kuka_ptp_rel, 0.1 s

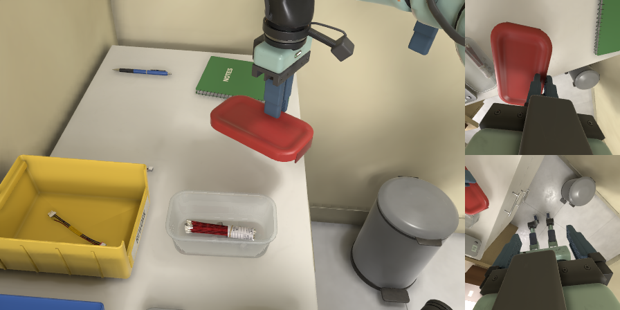R joints -44 16 -16 87 -18 81 31, 342 -61 257, 0 0 -100, 0 -100 0, 94. L joints -22 41 -17 63 -11 74 23, 481 124 122, -3 1 -100, 20 -98 -1, 11. Torso joints 284. Camera 144 543 532, 51 -49 -71, -66 -75 4

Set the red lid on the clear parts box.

L: PTP_REL {A1 -0.07, A2 -0.46, A3 -0.84, A4 0.20, A5 0.48, A6 -0.03, A7 3.05}
L: GRIP(7.4)
